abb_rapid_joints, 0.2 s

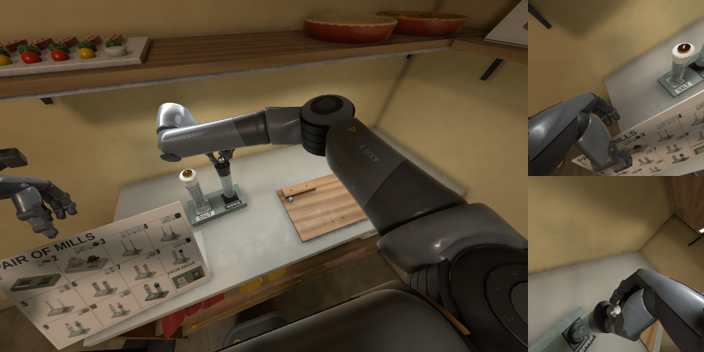R joints 92 24 -87 79 70 -104 136, 628 -4 262, 1 0 -100, 45 -89 0, 22, tips 16 27 123, 25 66 125, 6 65 124, -14 43 57. L joints 63 115 -61 114 -80 72 -145, 433 355 336, -34 -9 -94, -90 -26 35, 59, tips 17 -9 124, 27 -85 125, 6 -85 125, -16 -85 121. Torso joints 777. Base. Head -16 47. Camera 127 -22 682, 66 -19 -73, -28 -96 0
T_ROB_R: MoveAbsJ [91.9,23.6,-86.9,79.1,70.4,-103.9,135.6], vmax, fine, tool0;
T_ROB_R: g_MoveTo 22.2;
T_ROB_R: Set_thumb [16.3,26.6,123.5];
T_ROB_R: Set_index [25.2,66.0,125.1];
T_ROB_R: Set_middle [5.6,64.6,123.8];
T_ROB_R: Set_ring [-13.5,42.6,56.6];
T_ROB_L: MoveAbsJ [63.1,114.6,-61.4,114.2,-79.7,71.6,-145.2], vmax, fine, tool0;
T_ROB_L: g_MoveTo 59.4;
T_ROB_L: Set_thumb [16.6,-8.8,123.9];
T_ROB_L: Set_index [27.0,-84.5,124.8];
T_ROB_L: Set_middle [5.6,-84.9,124.7];
T_ROB_L: Set_ring [-16.0,-85.0,120.7];
Set_torso [777.3];
Set_base [0.0,0.0,0.0];
Set_head [-16.0,47.0];

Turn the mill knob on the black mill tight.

T_ROB_R: MoveAbsJ [91.1,32.3,-88.4,91.6,62.7,-93.6,121.4], vmax, fine, tool0;
T_ROB_R: g_MoveTo 31.8;
T_ROB_R: Set_thumb [16.3,21.7,123.5];
T_ROB_R: Set_index [26.2,71.7,125.1];
T_ROB_R: Set_middle [5.6,69.6,124.3];
T_ROB_R: Set_ring [-13.5,42.1,59.7];
T_ROB_L: MoveAbsJ [63.2,114.6,-61.2,114.4,-79.8,71.9,-144.9], vmax, fine, tool0;
T_ROB_L: g_MoveTo 59.8;
T_ROB_L: Set_thumb [16.7,-8.5,123.8];
T_ROB_L: Set_index [27.1,-84.7,124.8];
T_ROB_L: Set_middle [5.6,-85.1,124.7];
T_ROB_L: Set_ring [-16.1,-85.2,120.7];
Set_base [0.1,0.0,0.0];
